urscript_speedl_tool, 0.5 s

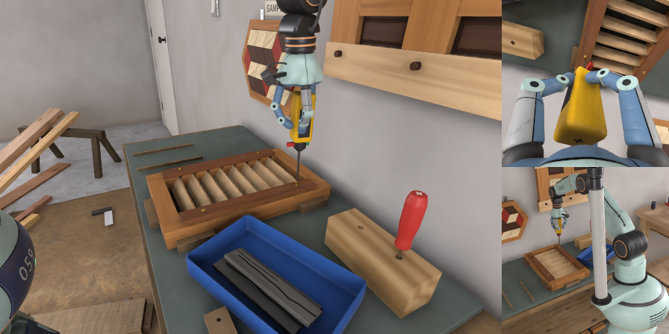R 104 214 601, 5 100 1, -18 0 98, 31, tips 0 -26 145, 18 -2 141, -9 25 141. Base. Camera 1207, 0 47 88, 100 0 0

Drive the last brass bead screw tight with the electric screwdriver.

speedl(in_tool([0.000, 0.000, 0.007, 0.00, 0.00, 0.00]), a=5)
rq_move(227)
set_thumb([0.004, -0.002, 0.001])
set_index([-0.014, 0.000, -0.011])
set_middle([-0.009, 0.003, 0.009])
set_base([0.000, 0.000, 0.000])
